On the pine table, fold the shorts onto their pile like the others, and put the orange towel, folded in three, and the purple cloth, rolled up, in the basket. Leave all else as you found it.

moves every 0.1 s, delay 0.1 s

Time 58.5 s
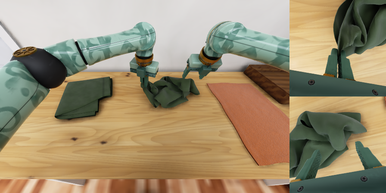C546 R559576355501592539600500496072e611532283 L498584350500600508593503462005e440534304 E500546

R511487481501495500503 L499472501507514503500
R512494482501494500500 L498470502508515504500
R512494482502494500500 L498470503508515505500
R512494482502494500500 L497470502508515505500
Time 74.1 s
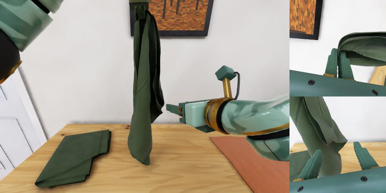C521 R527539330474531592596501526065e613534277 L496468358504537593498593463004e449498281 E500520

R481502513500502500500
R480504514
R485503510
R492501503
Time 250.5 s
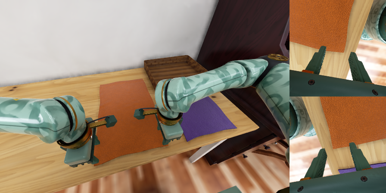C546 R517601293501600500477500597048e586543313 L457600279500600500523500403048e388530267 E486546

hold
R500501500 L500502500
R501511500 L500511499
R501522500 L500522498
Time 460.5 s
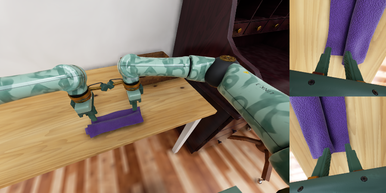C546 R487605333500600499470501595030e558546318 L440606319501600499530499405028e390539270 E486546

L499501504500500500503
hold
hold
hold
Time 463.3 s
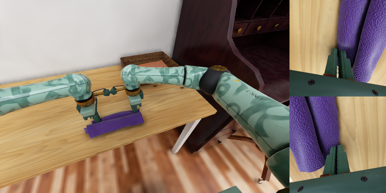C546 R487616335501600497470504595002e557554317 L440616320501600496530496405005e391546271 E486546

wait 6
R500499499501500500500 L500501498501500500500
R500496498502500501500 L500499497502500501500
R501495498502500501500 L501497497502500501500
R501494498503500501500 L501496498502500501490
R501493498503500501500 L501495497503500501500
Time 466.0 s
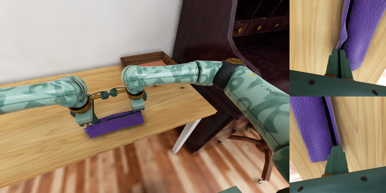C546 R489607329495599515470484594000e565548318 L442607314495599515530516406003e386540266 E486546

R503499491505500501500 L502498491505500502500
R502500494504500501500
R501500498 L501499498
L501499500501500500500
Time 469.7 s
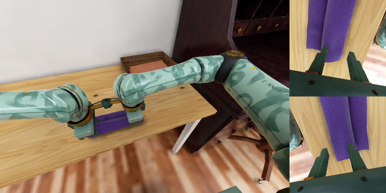C546 R486603315495598517470482594030e561543319 L448603304494598517530518406037e386535267 E486546

R489504526483500495495 L492505528483500494495
R492506521486500496500 L494506522486500495500
R493510517488500496496 L494510518488500496496
R495513516489500496500 L495513515489500497500
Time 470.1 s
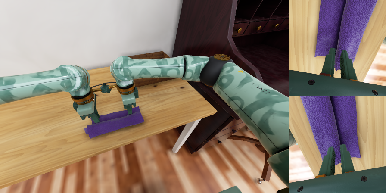C546 R482605326502600493470508595013e553545318 L445605315503600493531492405012e391538271 E486546

R495513515490500497500 L496513514490500497500
R497512509494500498500 L498512509494500498500
R500510503 L499510503
R501509500500500500500 L500509500499500500500
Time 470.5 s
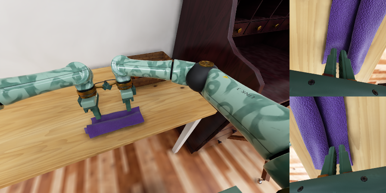C546 R480611331507597478470523593007e544550316 L443611320507597478530477407007e397543275 E486546

R500509500499500500500 L500508499
R500510500 L500509499499500500500
R500509499500500500507 L500509499500500500507
R500504497503500500500 L501505498502500501500
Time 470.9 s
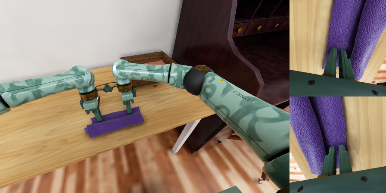C546 R480615332507597477470524592007e543553316 L443615320507597477530476408007e398546276 E486546

R501502496505500501507 L501503497505500502509
R502502496505500502500 L501503496505500502500
R502502496505500502506 L501503496505500501506
R502502495504501501500 L501502495504500501500
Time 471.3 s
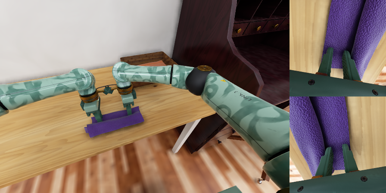C546 R481616331506598482470518594021e546553316 L443615320505598482530482406021e396546275 E486546

R502502496503501501506 L501503495503500501506
R502501496502500501500 L501502495502500501500
R502502497502500500505 L501502496502500501505
R502501496502500500500 L501502495
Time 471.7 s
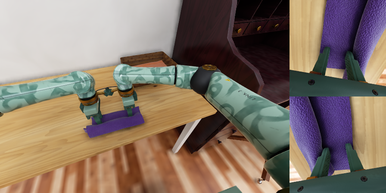C546 R481616329503599488470513595033e549553317 L444615318504599488530487405033e394545274 E486546

L501502496501500500500
R501501497
hold
L500502498
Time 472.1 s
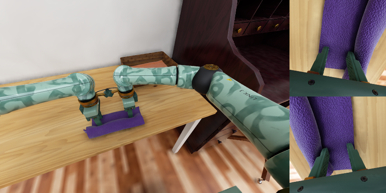C546 R481616328503599490470511595038e550552317 L444615317503599490530490405038e393545273 E486546

hold
hold
R502497501501500500500 L499498499500500500500
R502493503502500501503 L498494502502500501503
R500493511505500502500 L496494511505500502500
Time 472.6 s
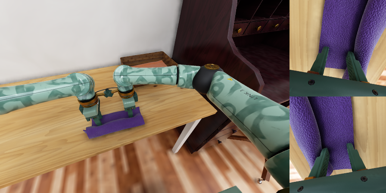C546 R482615328503600491470510595038e550552317 L444615317503600491530490405039e393545273 E486546

R497496518507500502500 L496496518507500502497
R497499514505500501500 L497498513
R499499505502500501500 L499499505502500501500
R500499500
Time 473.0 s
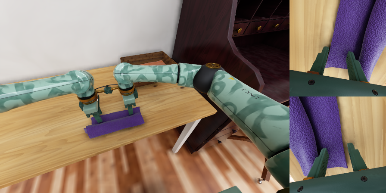C546 R481614334501600498470503595041e551551317 L442613322501600497530497405038e394544273 E486546

hold
hold
L500500499500500500503
hold
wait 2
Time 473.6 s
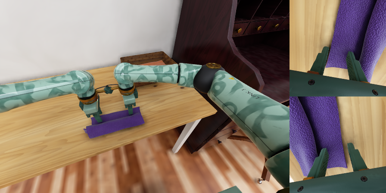C546 R481614334500600498470502595041e551551317 L442613323500600498530498405038e394544273 E486546

R500502499 L500501500500500500503
R500504499 L500503500500500500503
R500505499 L500505501
R501505499 L500505501
R501505499 L500504500
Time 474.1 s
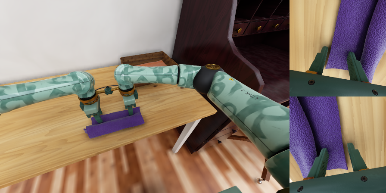C546 R481615334500600498470502595041e551552317 L442615323500600498530498405041e394545273 E486546

R501505499500500500493 L500503500500500500493
L500502499
R501502498500500500494 L501502498500500500490
R501502497 L501502497500500500490
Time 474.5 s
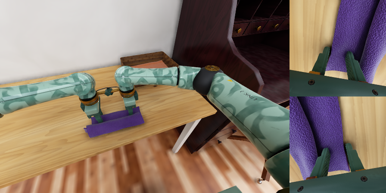C546 R481617334500600498470502595034e551553317 L442616323500600498530498405034e394546274 E486546

R501502497500500500490 L501501497500500500497
R501502497500500500490 L501501497
R501502497500500500497 L501501497501500500492
R502502496 L501501497
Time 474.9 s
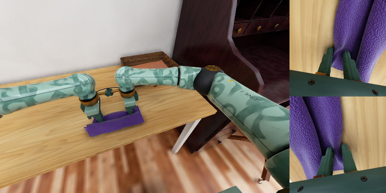C546 R481617333500600498470502595018e552553317 L443616322500600498530498405021e394546273 E486546

R502502497500500500494 L501502497500500500497
R502502497 L501501496
R501502497500500499495 L501501497500500500495
L500501497500500500495
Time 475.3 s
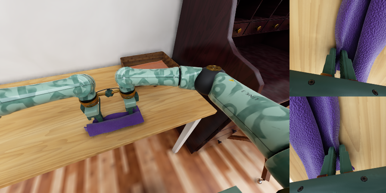C546 R482616332500600498470502595009e552553317 L443616321500600498530498405010e393546273 E486546

R501501497 L500501497
R501501497500500500500
hold
L500501498500500500490
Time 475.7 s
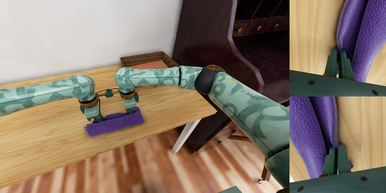C546 R482616331501600498470502595005e552553317 L443616320500600499530499405006e393546272 E486546

hold
L500501499
hold
R501498498501500500500 L500498498
R501495498502500501500 L500495498502500500500
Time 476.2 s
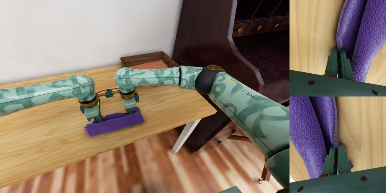C546 R482616331501600498470502595005e552553317 L443616320500600499530499405005e393546272 E486546

R502493498503500501500 L500493497503500501500
R502492498503500501500 L500492497503500501500
R502492496504500501500 L500492496504500501500
R502492495505500502500 L501492495505500501500
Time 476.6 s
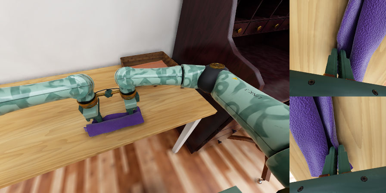C546 R483614330499600502470498595005e554551317 L443614319499600502530502405005e391544271 E486546

R502492494505500502500 L501491494505500502500
R503492495505500501500 L501491494505500502500
R503493494506500501500 L501492493506500503500
R503494493507500502500 L501494492507500503500
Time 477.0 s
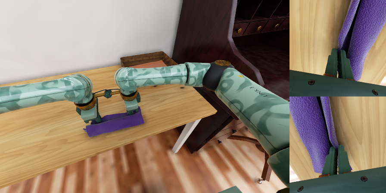C546 R483611328497600509470491595005e557549318 L444610317497600509530509405005e389542269 E486546

R504494492508500502500 L501494491508500503500
R505494492508500502500 L502494491508500502500
R505497491508500502500 L502495491508500502500
R505499490508500503500 L502497490508500503500
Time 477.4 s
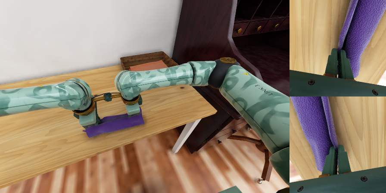C546 R484608325494598519470480593005e560547318 L444608314494598520529521407004e387540268 E486546

R505499490509500503500 L501498489508500504500
R505499491509501502500 L501498489508499503500
R505501491508501501500 L501500490508499503500
R505503491507500501500 L501502490507500503500
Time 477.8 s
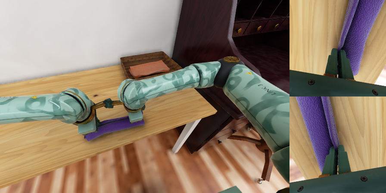C546 R486608321489594531472467590005e562547318 L446607310490595531529533410004e386539266 E486546

R505504491506500502500 L502503490506500503500
R505503492506500502500 L501502491506500502500
R504502495 L500502494
hold
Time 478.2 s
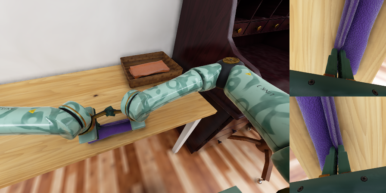C546 R487609317486591540473458586005e563547318 L447608306488591540527542414004e386540266 E486546

L499500499500499501500
hold
L498500500
R501500501
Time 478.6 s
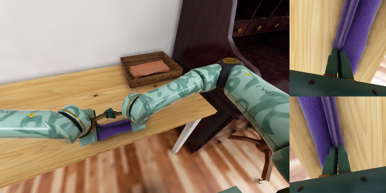C546 R487609317486590541473457586005e563548318 L447608305488590541528543414004e386540267 E486546

R500498505498501498500 L497499503498500501500
R498495508496501497500 L497497506495500500500
R497494510495500497500 L496496509494500499500
R497494510495500498500 L496495509494499499500e500492500
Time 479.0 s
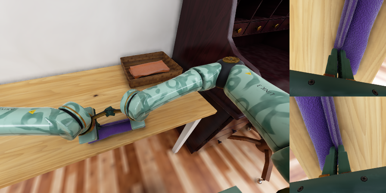C546 R487608318487592538472460587005e563547318 L447607307488591539527540413004e386540267 E486546

R497495511495500498500 L496496510494499499500e501493501
R497496512495500498500 L496496511495500499500e501495501
R496497512495500498500 L496497512495500499500
R496496512495500498500 L496497512495500499500
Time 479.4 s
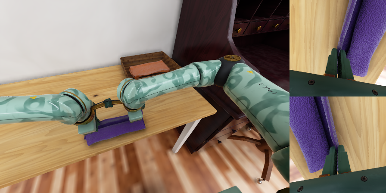C546 R485606323490594531471467590005e562546318 L445606311490594531529533410004e386537267 E486546

R497496512495500498500 L496497511495500499500
R497496512495500498500 L496497511495500499500
R496496513495500498500 L496496512495500498500
R495495514496500498500 L495495514495500498500
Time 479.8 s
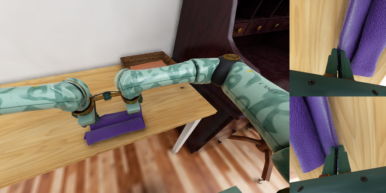C546 R484605328492597524471474592005e561545318 L444604316492596525529526408004e387537267 E486546

R495495514496500499500 L495495514495500499500
R496495514496500499500 L495495514495500499500
R496495514495500498500 L496494514495500499500
R496494513495500498500 L496494513496500499500
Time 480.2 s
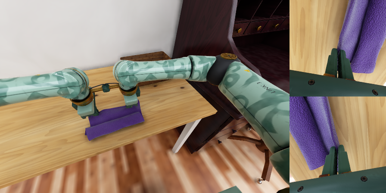C546 R482603333494598518470481594005e558544318 L442603322494598518530519406004e389536269 E486546

R496494512 L495494512497500499500
R496493512498500499500 L496493512497500499500
R496492513498500499500 L496492512497500500500
R496492512498500499500 L496492512498500500500
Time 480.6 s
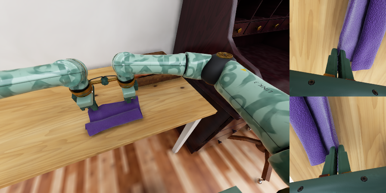C546 R480601339496599513470486594004e554543318 L440600327496599513530514406004e391536271 E486546

R496492512498500500500 L496493512498500499500
R497493511498500500500 L496493511498500499500
R498495507 L498495506
hold
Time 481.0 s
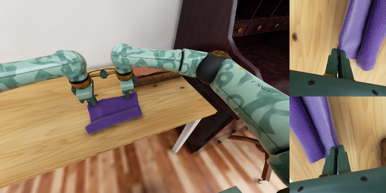C546 R478598344496599510470490595004e550542318 L438597333497599510530510405004e394535273 E486546

L500499499
hold
hold
hold
R497500510502500500500 L497501510501500501500
